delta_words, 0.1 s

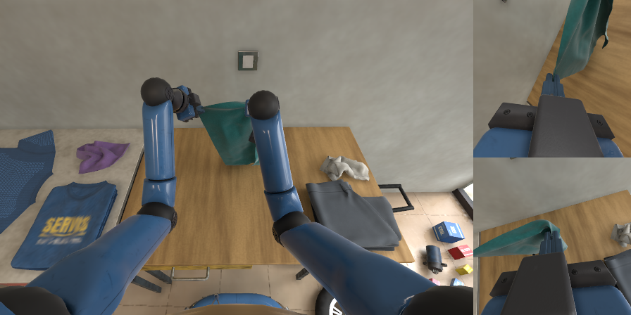R 81 479 585, 7 67 74, 100 0 -9, 3. L -130 478 588, 30 73 61, 29 54 -79, 2. Base. Head 0 52. Camera 1652, 0 78 62, 100 0 0

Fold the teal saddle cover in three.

R right 1 tipaway 0 open 2 L right 0 tipaway 0 close 2 B500500500 E499500
